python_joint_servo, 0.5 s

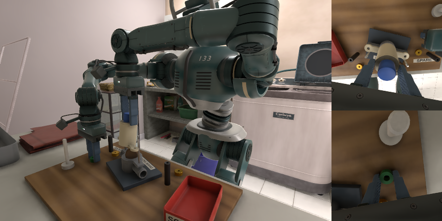R joints 92 34 -106 95 -90 74 -122, 478 -141 828, 0 1 -100, 5 -100 -1, 26. L joints 108 16 -97 95 -74 87 -115, 427 9 984, 1 0 -100, -21 -98 0, 49. Torso joints 337. Base. Camera 714 437 1125, -70 -68 -23, -70 72 0
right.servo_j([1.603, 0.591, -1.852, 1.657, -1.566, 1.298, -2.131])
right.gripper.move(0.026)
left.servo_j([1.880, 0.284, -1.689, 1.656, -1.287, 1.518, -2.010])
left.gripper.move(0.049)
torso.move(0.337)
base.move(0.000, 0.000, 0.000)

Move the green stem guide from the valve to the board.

right.servo_j([1.601, 0.592, -1.853, 1.658, -1.568, 1.297, -2.131])
right.gripper.move(0.037)
left.servo_j([1.859, 0.276, -1.689, 1.579, -1.286, 1.530, -2.085])
left.gripper.move(0.028)
